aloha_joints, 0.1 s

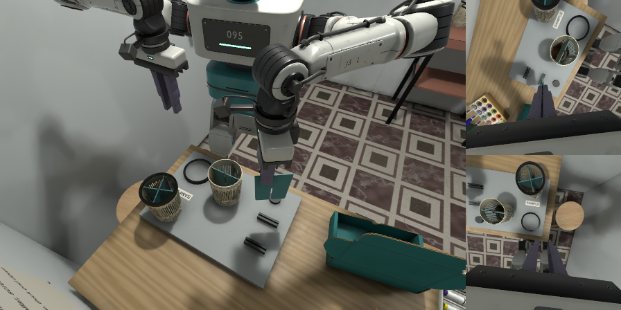R joints 122 31 -95 107 -61 93 -95, 379 -102 248, 0 0 -100, -17 -99 0, 22. L joints 121 34 -111 84 115 -90 -21, 509 199 219, 1 0 -100, -92 -39 -1, 1. Torso joints 334. Base. Camera 814 247 664, -59 -24 -77, -34 94 -3
[2.107, 0.593, -1.938, 1.466, 2.005, -1.570, -0.375, 0.01, 2.124, 0.550, -1.665, 1.869, -1.065, 1.627, -1.660, 0.17, 0.334, 0.000, 0.000, 0.000]

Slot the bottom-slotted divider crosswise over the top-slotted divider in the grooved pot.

[2.146, 0.560, -1.957, 1.445, 2.047, -1.578, -0.224, 0.00, 2.124, 0.550, -1.664, 1.868, -1.064, 1.628, -1.661, 0.17, 0.333, 0.000, 0.000, 0.000]
